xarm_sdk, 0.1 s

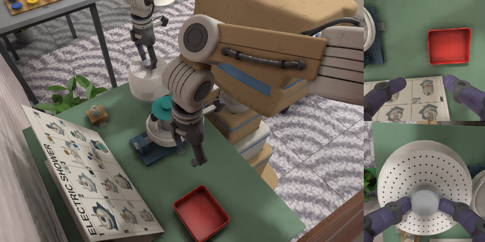R 259 -184 192, 0 0 -100, 0 100 0, 28, tips 0 -22 145, 0 23 146. L 369 204 258, 0 0 -100, 1 100 0, 44, tips 0 31 146, 0 -30 147. Base. Camera 565 477 831, -33 -49 -80, -83 56 0
right.set_servo_cartesian([259.0, -183.7, 191.9, -179.8, -0.1, 179.9])
right.set_gripper_position(191)
right.move_thumb(0.0, -22.2, 144.9)
right.move_index(0.0, 22.7, 145.6)
left.set_servo_cartesian([368.9, 204.2, 257.6, -179.8, -0.2, 179.4])
left.set_gripper_position(295)
left.move_thumb(0.0, 30.6, 146.0)
left.move_index(0.0, -29.7, 146.5)
base.move(0.0, 0.0, 0.0)

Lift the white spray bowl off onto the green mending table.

right.set_servo_cartesian([258.2, -183.7, 152.6, -179.8, 0.2, 179.9])
right.set_gripper_position(90)
right.move_thumb(0.0, 11.9, 126.9)
right.move_index(0.0, -26.4, 114.6)
left.set_servo_cartesian([368.8, 204.1, 257.7, -179.7, -0.3, 179.4])
left.set_gripper_position(298)
left.move_thumb(0.0, 30.9, 146.3)
left.move_index(0.0, -30.1, 146.6)
